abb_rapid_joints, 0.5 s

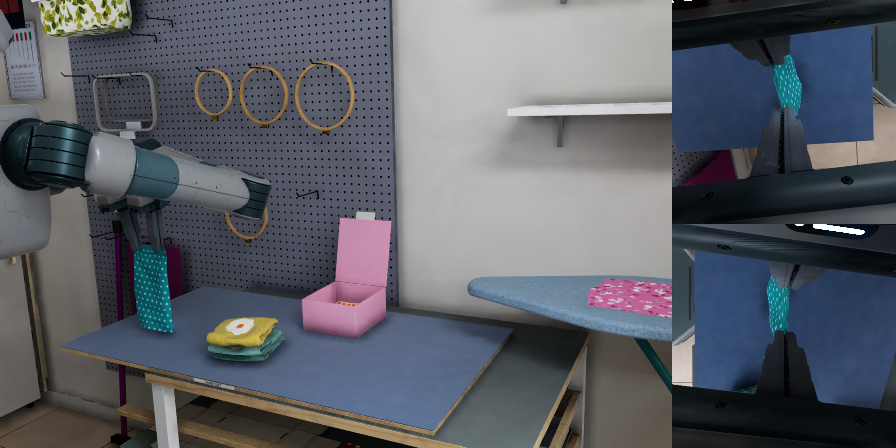R joints 70 20 -74 117 68 -100 1, 524 3 268, 15 11 -98, 99 -1 15, 2. L joints 67 30 -70 123 69 -100 -4, 521 79 264, 15 -12 -98, -99 -2 -15, 2. Torso joints 749. Base. Camera -732 -1299 657, 84 50 -20, 50 -86 -4
T_ROB_R: MoveAbsJ [70.5,19.5,-73.5,116.9,67.9,-100.2,0.6], vmax, fine, tool0;
T_ROB_R: g_MoveTo 2.1;
T_ROB_L: MoveAbsJ [67.5,30.4,-69.7,123.0,69.2,-99.9,-4.4], vmax, fine, tool0;
T_ROB_L: g_MoveTo 2.4;
Set_torso [749.0];
Set_base [0.0,0.0,0.0];

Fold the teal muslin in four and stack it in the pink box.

T_ROB_R: MoveAbsJ [78.3,22.0,-72.7,112.7,76.0,-99.1,-3.6], vmax, fine, tool0;
T_ROB_R: g_MoveTo 0.0;
T_ROB_L: MoveAbsJ [75.7,26.8,-69.5,115.6,76.2,-100.3,-6.0], vmax, fine, tool0;
T_ROB_L: g_MoveTo 0.1;
Set_base [0.0,-0.1,0.0];
